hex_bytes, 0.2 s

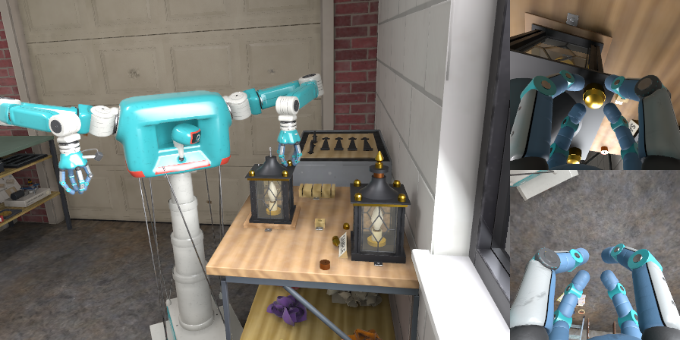R -599 419 1237, 0 100 0, -72 0 -69, 22, tips 0 -18 123, 18 0 124, 0 18 124, -17 0 123. L 107 437 1474, 1 100 1, 67 -1 74, 33, tips 0 23 123, 23 0 123, 0 -23 123, -23 0 123. Base. Camera 645, -2 30 95, 100 6 0

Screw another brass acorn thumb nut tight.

800800800800800800D29800800800800800800800800800800800800800800800800800800C068007E78007E98007FC8008167FF816800807800800800
